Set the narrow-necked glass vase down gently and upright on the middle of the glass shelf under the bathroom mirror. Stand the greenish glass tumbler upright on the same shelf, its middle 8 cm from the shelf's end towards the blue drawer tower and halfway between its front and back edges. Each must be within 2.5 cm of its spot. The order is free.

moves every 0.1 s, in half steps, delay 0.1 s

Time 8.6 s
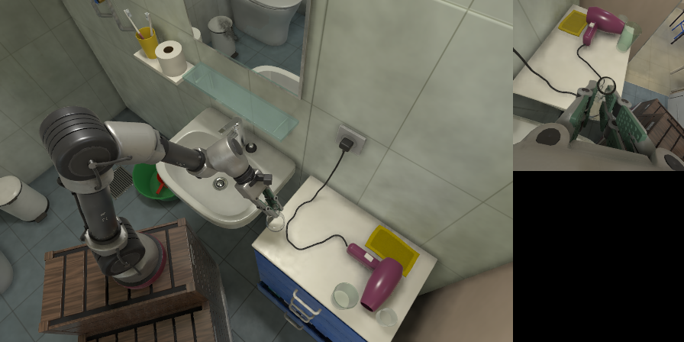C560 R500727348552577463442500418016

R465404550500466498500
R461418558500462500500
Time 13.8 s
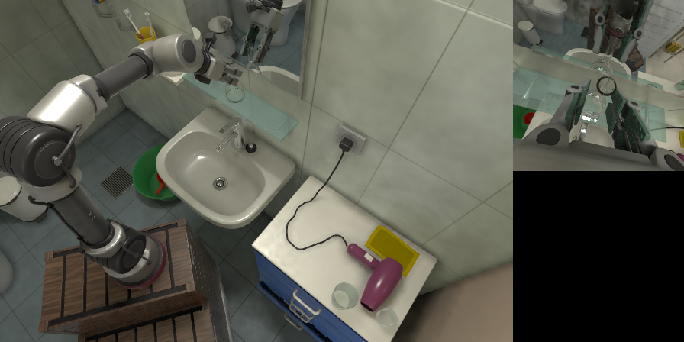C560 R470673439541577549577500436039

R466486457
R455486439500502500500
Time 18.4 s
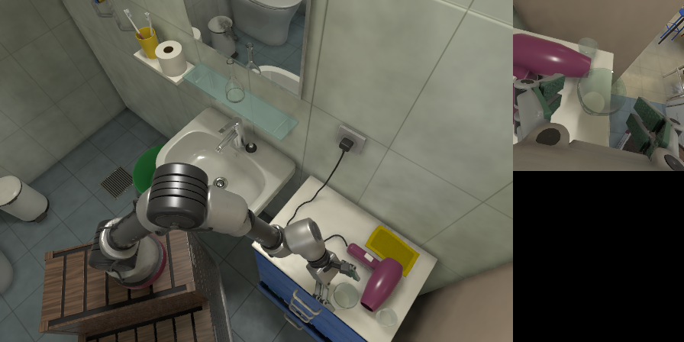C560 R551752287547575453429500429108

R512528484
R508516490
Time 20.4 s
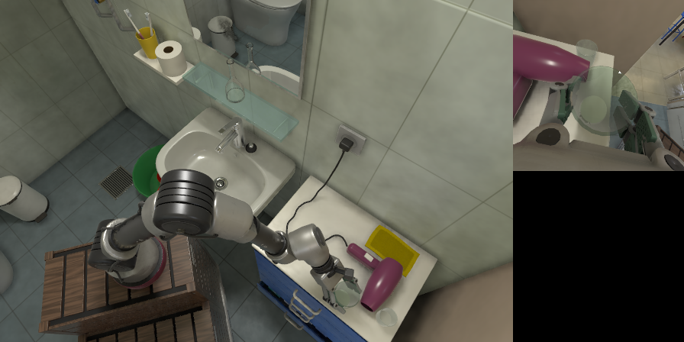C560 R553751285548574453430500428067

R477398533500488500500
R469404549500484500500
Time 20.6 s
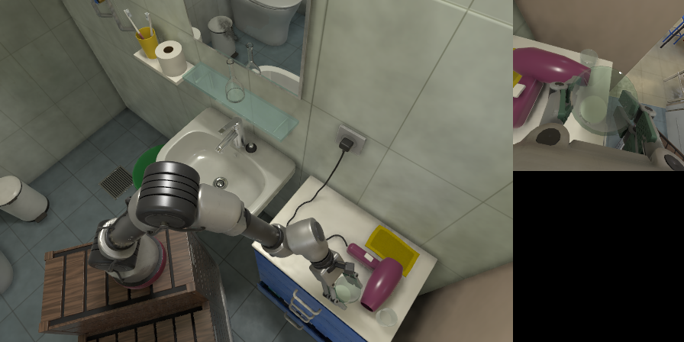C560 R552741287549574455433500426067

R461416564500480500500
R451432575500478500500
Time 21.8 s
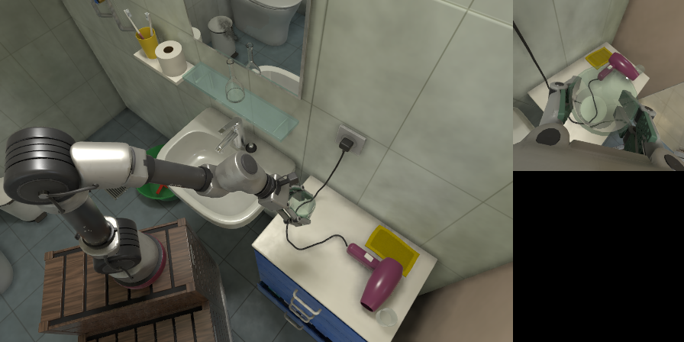C560 R520705339566574491487500401067

R443452591500462502500
R443452591500464502500
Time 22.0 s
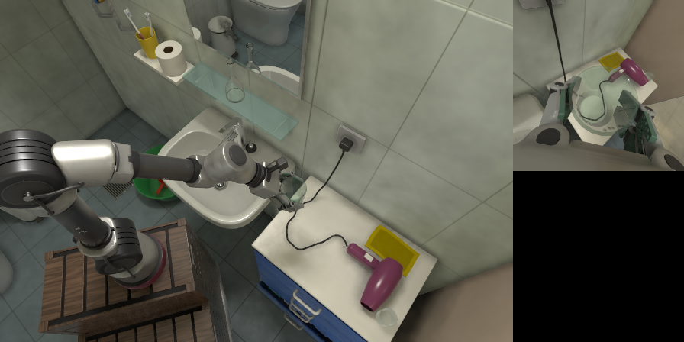C560 R515701349567574500501499400067

R445454591500464502500
R447454592502462501500
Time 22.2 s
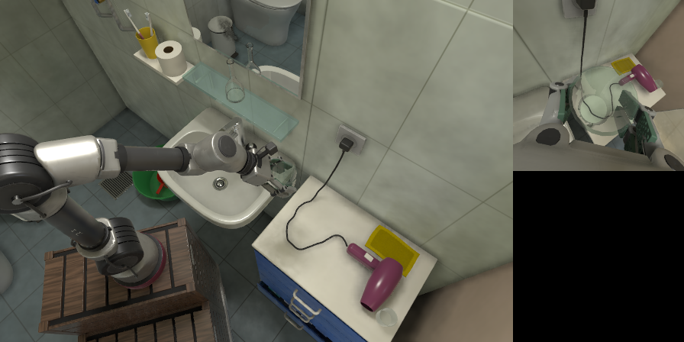C560 R509696359567574508513499401067

R448454594502462501500
R453454597500462500500
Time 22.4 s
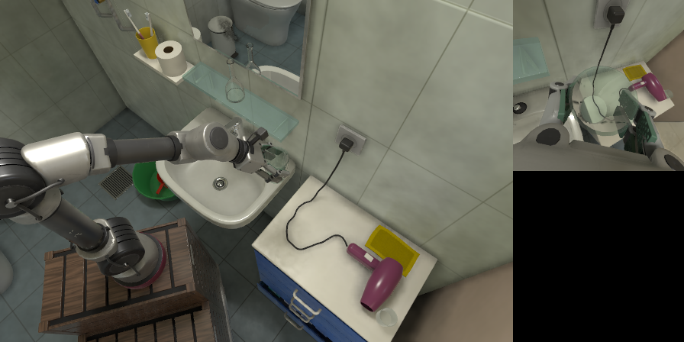C560 R503691368565574518526500404067

R458456600500462500500
R465460604500464502500
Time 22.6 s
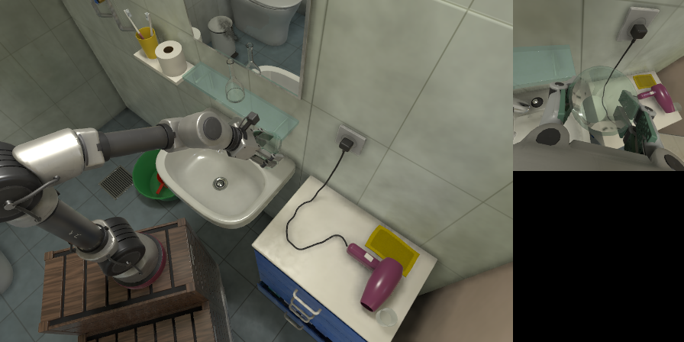C560 R499687379562574526539499408067

R474462606500466502500
R489466610500470502500
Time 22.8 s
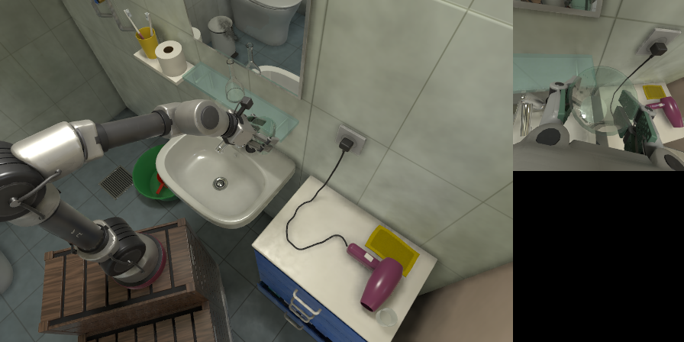C560 R495683390558574533550500413067

R505472608502474501500
R523482595502480500500
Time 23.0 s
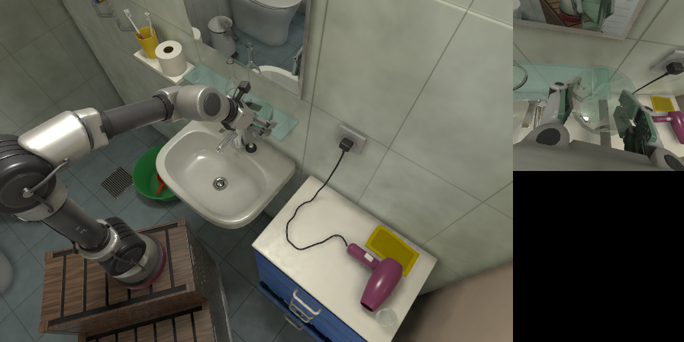C560 R495680401554575539558500419067

R532490576502488500500
R529496550
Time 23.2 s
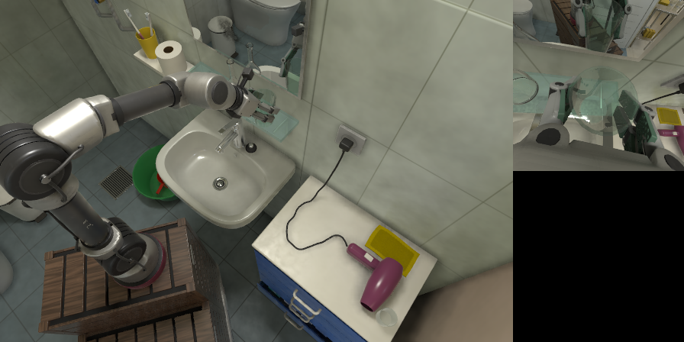C560 R498679411552574542563500423067

R522498527500498500500
R511496510
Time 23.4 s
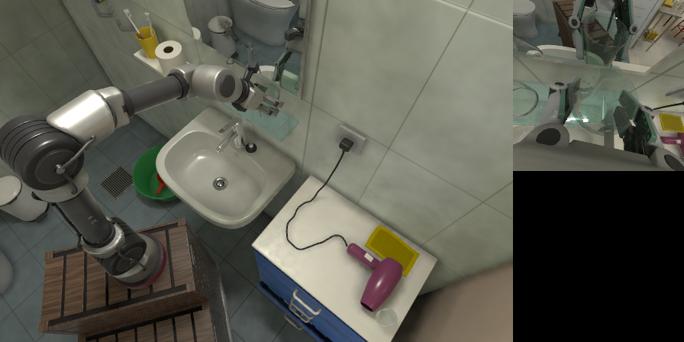C560 R501679416551575543564500423067

R502496501
hold
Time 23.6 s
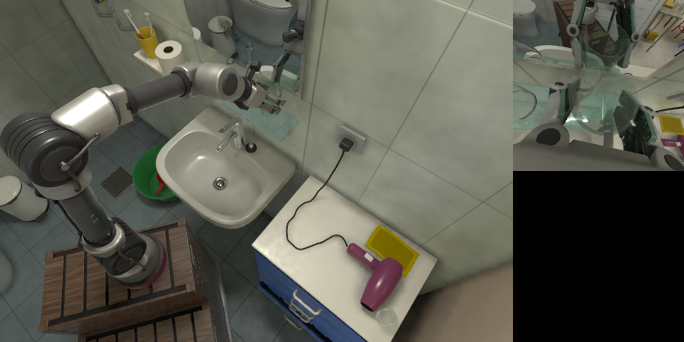C560 R502679417551575543565500424067

hold
R500506498
R500516498
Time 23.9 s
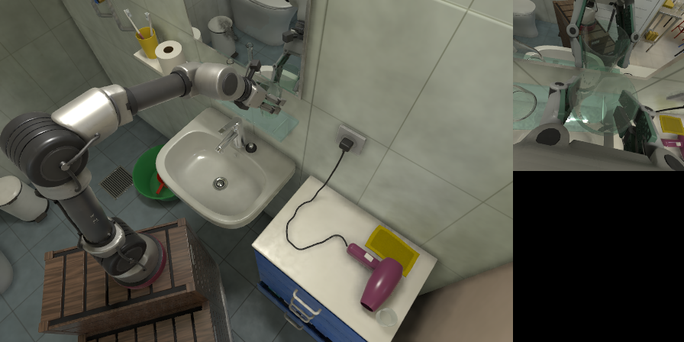C560 R502679417551575543565500424067

R500526498
R497528497
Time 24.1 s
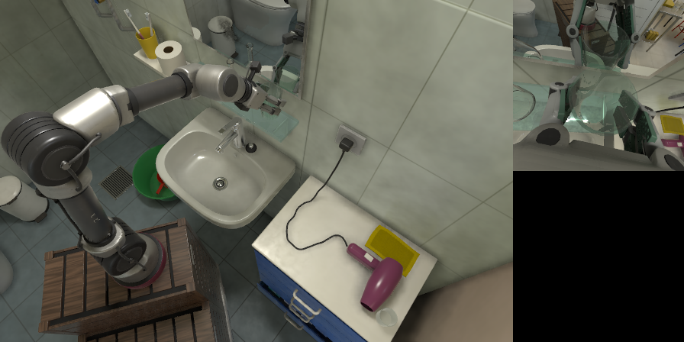C560 R502681417551575543565500424067

R497522497
R497514497
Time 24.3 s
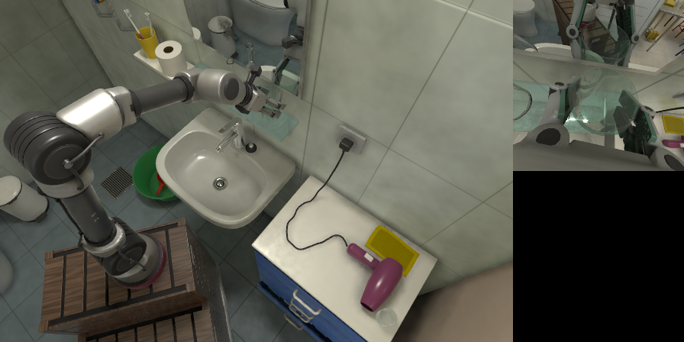C560 R502685417551575543565500424067

R497508497
R499506496
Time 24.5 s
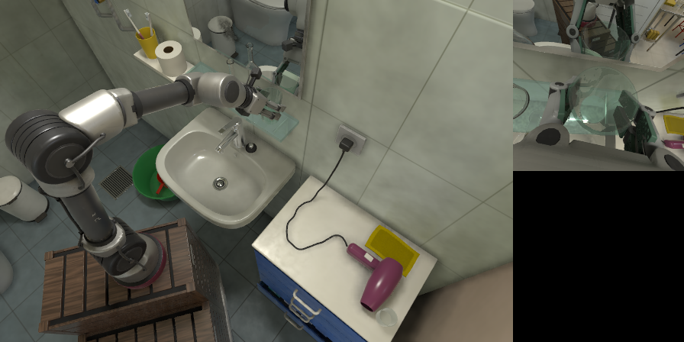C560 R502687417551575543565500424067

R499504496500500500500
hold
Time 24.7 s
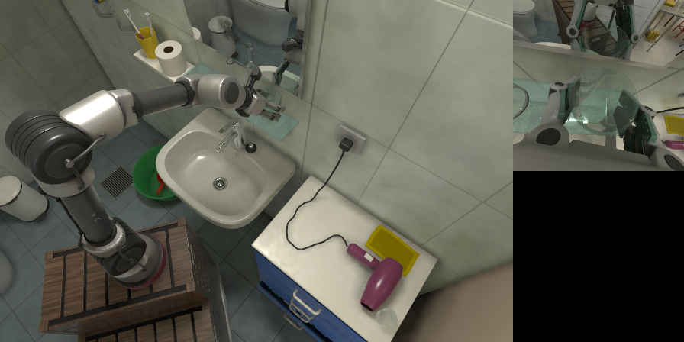C560 R502687417551574544565500424067

hold
R500504498498500500516
hold
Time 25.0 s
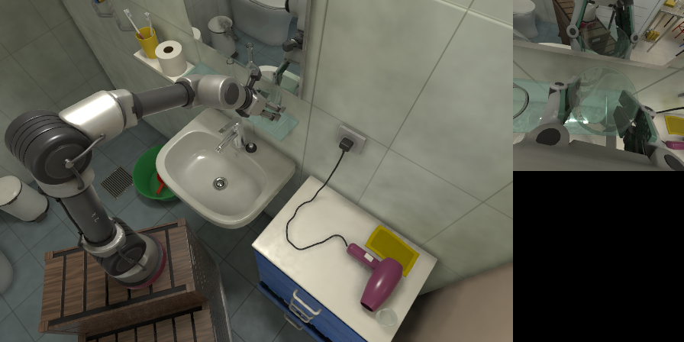C560 R502687417551574544565501424067

hold
hold
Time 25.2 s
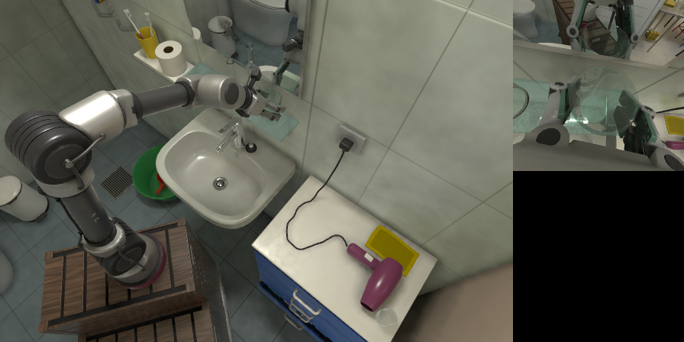C560 R502688417551574544565501424071

hold
hold
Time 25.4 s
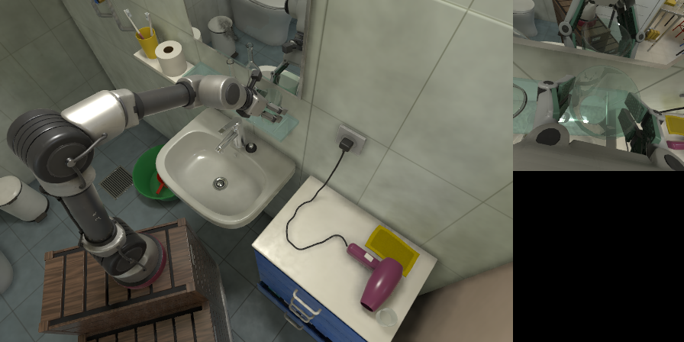C560 R502688417551574543565500424084

R494494493
R489488488
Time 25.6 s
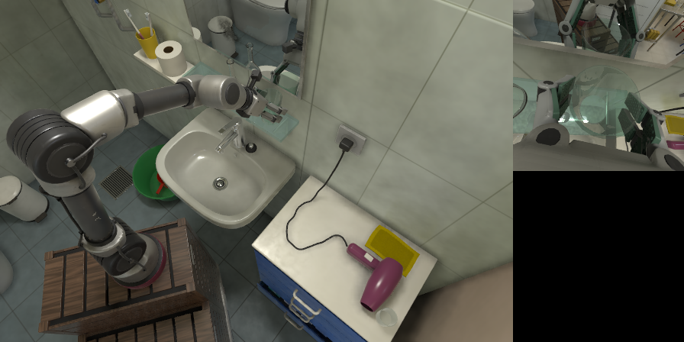C560 R502688417551574543565500424084

R479476481
R465464470
